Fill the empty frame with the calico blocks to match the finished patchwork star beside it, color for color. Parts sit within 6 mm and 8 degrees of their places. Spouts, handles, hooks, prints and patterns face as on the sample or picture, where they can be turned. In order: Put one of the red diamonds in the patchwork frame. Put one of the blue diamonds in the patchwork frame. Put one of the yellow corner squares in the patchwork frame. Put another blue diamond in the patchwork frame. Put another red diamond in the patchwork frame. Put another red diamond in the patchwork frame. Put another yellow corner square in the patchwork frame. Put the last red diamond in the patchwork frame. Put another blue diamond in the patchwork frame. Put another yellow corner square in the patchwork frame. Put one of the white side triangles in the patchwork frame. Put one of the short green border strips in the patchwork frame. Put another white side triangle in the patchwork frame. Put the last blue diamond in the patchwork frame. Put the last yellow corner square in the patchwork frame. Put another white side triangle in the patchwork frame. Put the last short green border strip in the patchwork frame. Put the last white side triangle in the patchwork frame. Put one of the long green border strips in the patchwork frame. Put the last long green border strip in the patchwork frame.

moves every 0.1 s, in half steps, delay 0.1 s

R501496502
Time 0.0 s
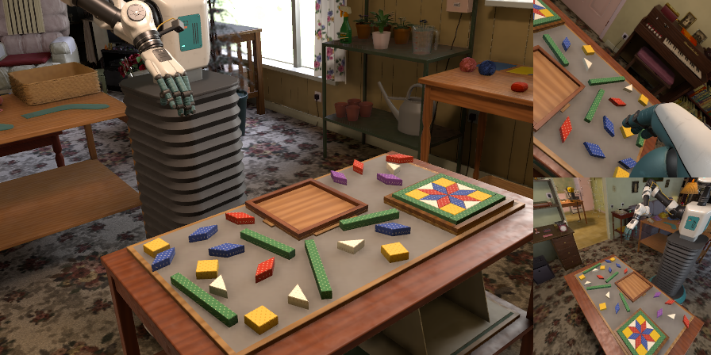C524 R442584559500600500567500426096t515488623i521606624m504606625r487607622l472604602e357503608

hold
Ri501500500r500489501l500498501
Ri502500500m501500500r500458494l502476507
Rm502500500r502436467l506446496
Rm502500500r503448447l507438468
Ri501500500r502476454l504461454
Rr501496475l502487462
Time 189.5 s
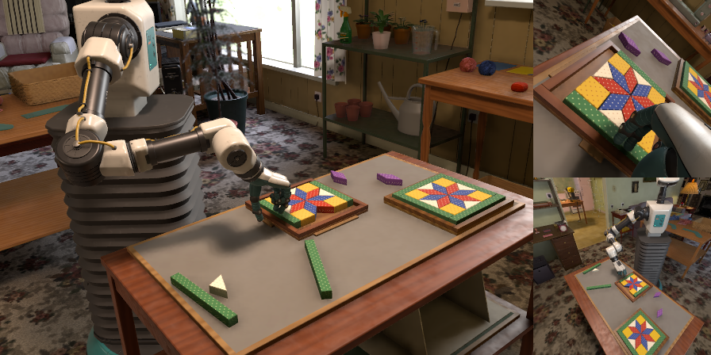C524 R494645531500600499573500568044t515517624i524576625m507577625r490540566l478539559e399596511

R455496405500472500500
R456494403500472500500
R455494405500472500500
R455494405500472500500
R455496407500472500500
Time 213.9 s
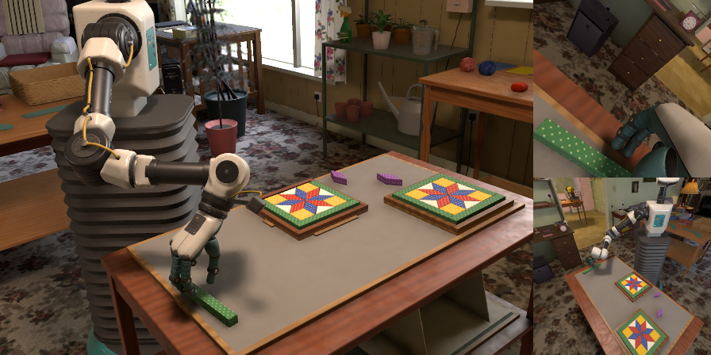C524 R461647463500600500425500434030t515524624i524569625m506569625r490540566l479539559e405596511

R499520502
hold
hold
hold
hold
hold
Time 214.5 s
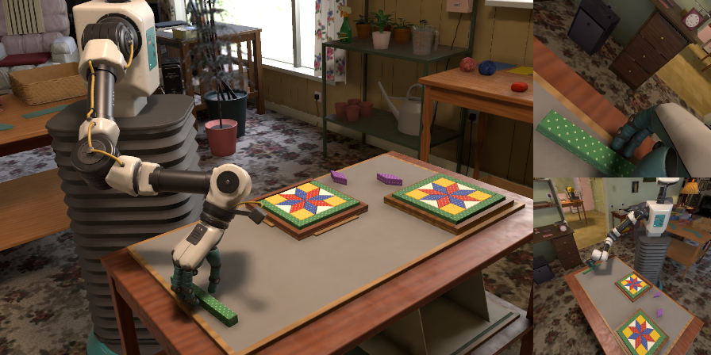C524 R461652463500600500425500434030t515524624i524569625m506569625r490540566l479539559e406600514

R499498502t500509501i500495500m500496501
R499500502
Rt500504500i500494500m500495500
Rt500503500i500495500m500494500
Rt500504499i499498499m500498499
Rt501510498i499497499m500498499r500500498l500501499
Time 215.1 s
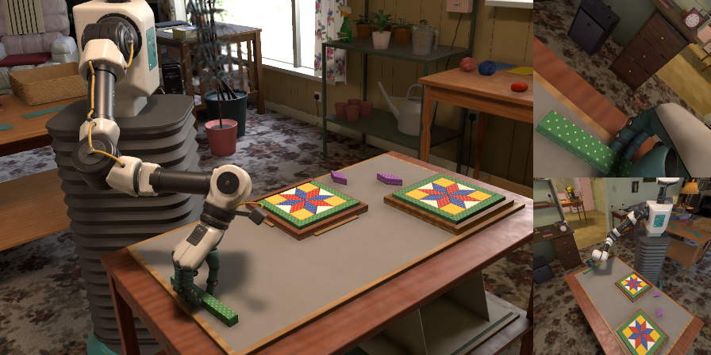C524 R461652463500600500425500434019t515530625i524563626m506564626r490540566l479539559e406600514

Rt502514495i499496498m500497497r500500497l501500497
R497496503t501513496m500495498
R497490503i499493499m500494498r500500497l501500497
R499480502i499493498r500500497l500500497
R499468502
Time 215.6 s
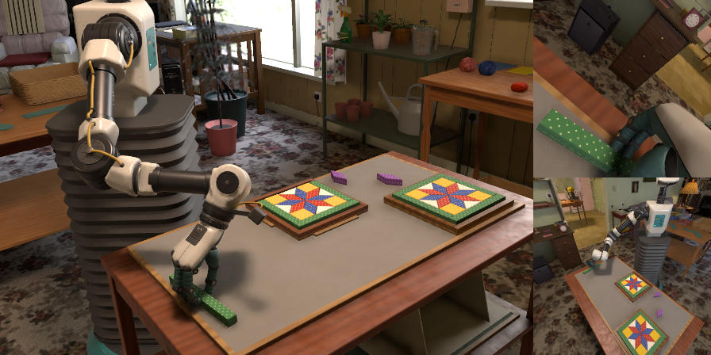C524 R461652464500600500425500434017t515533624i524564626m506565625r490540562l479539556e406600514

R499458502r500500497l500500498
R499450502
R499448502r500501497l500501498
R499462502
hold
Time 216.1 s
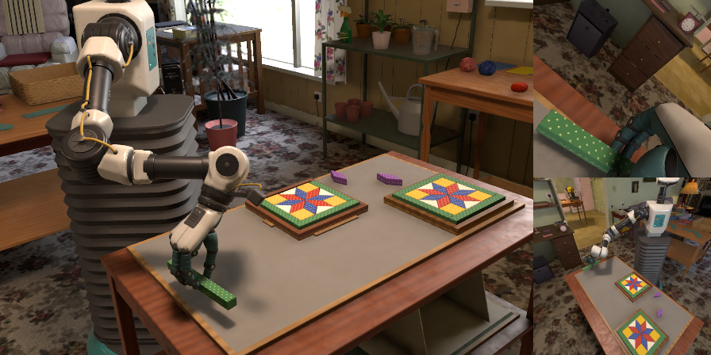C524 R461642463500600500425500434017t515532624i524564625m506565625r490540558l479540553e404593509

Rr499501499l500501499
hold
hold
Rr500501499l500501499 B499503503
B496512511
B491525523
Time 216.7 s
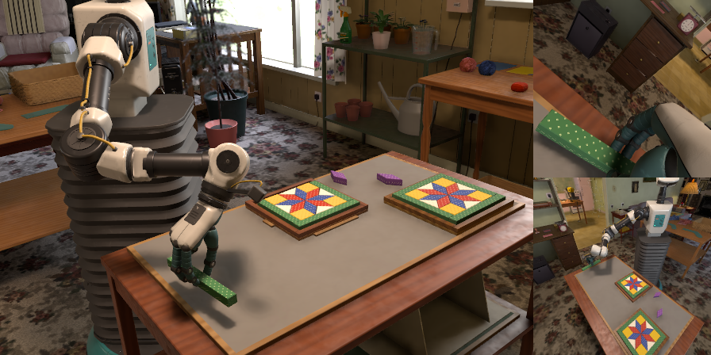C524 R462641464500600500425500433017t515532624i524564625m506565625r490542557l478541551e404591508

B486538534
B482547543
B480552548
B480552549
B481549545
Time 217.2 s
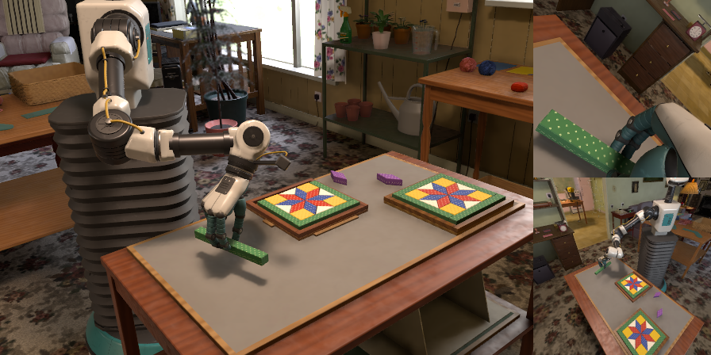C524 R476640497500600500435500424017t515532624i524564625m506565625r490542556l478542551e411591529

R497502495 B484542539
B488532530
B493519519
hold
hold
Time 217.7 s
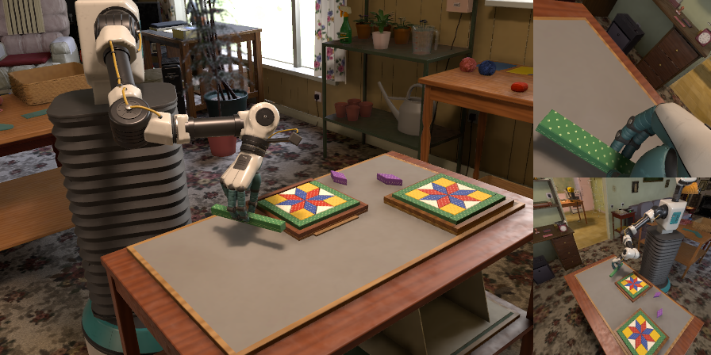C524 R483640523500600500444500417017t515532624i524564625m506565625r490542556l478542551e416591551

hold
hold
hold
hold
hold
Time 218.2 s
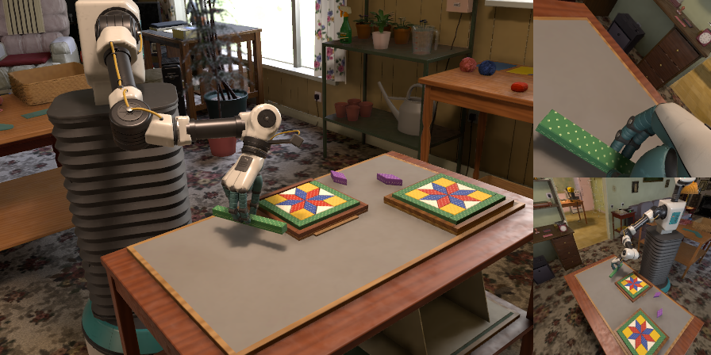C524 R483641522500600500444500417017t515532624i524564625m506565625r490542556l478542551e416591551

hold
hold
hold
hold
R504494516500492500500t502511497r500501499
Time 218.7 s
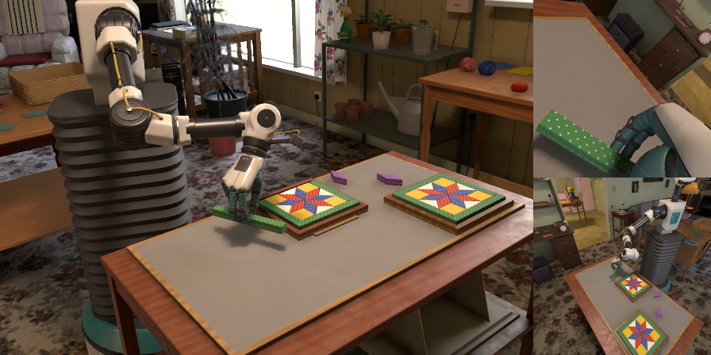C524 R483641522500600500444500417017t515532624i524564625m506565625r490542556l478542551e416591551

R510492530500482500500
R517486549500470500500
R524482561500460500500
R528480575500452500500
R532484582500448500500
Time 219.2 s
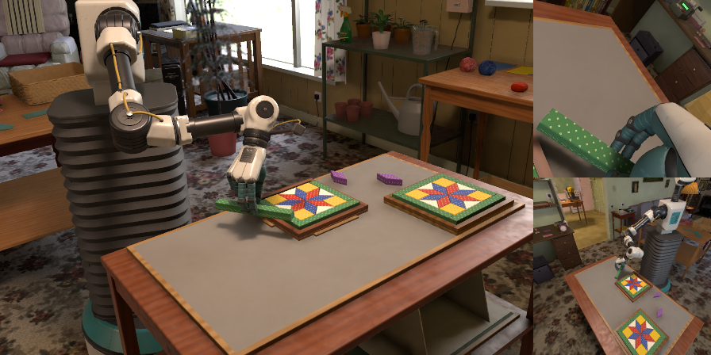C524 R487639532500600500464500407017t515532624i524564625m506564625r490543556l478542551e415594552

R535488587500444500500
R535494587500442500500
R533498587500444500500
R533500587500444500500
R535504587501444498500
